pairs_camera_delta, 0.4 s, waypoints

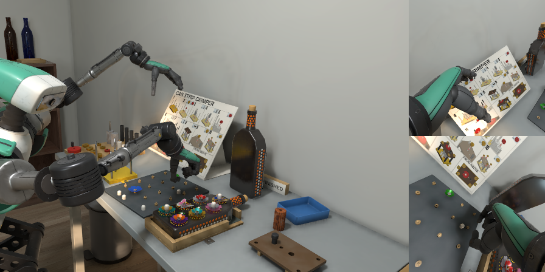R -71 148 1169, -4 95 30, 67 -19 71, 10, tips 18 29 106, 18 65 108, 6 43 74, -10 40 66, -21 39 59. L -152 -187 1448, 24 97 6, -93 25 -28, 96, tips 15 12 123, 21 -106 124, 4 -106 125, -13 -107 122, -28 -104 102. Base. Camera 555, 4 -95 -30

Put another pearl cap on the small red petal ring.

R: position x=-12 y=+29 z=+28 rotation rx=+0.1 ry=+0.0 rz=+0.1 thumb thumb_x=+0 thumb_y=+0 thumb_z=+0 index index_x=+0 index_y=+0 index_z=+0 middle middle_x=+0 middle_y=+0 middle_z=+0 ring ring_x=+0 ring_y=+0 ring_z=+0 little little_x=+0 little_y=+0 little_z=+0 | L: position x=+1 y=+0 z=+0 rotation rx=+0.3 ry=-0.1 rz=+0.1 | base forward=+0 left=+0 turn_left=+0.0
